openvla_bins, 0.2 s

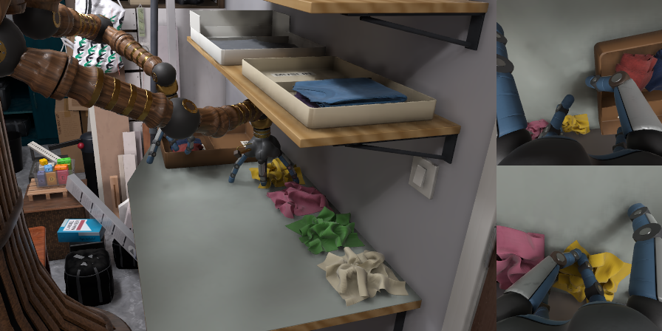R 56 53 1678, 5 88 47, 13 -47 87, 0, tips 0 -6 180, 118 0 176, 0 6 182, -117 0 176. L -247 -63 1716, 15 89 44, -75 -19 63, 40, tips 0 30 179, 146 0 158, 0 -29 179, -146 0 158. Camera 1552, 3 -91 -41

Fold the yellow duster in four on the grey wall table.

128 126 128 128 134 131 0 128 107 141 136 128 124 128 153 147 116 128 122 128 128 128 128 128 128 53 128 128 128 128 128 128 128 128 128 128 128 128
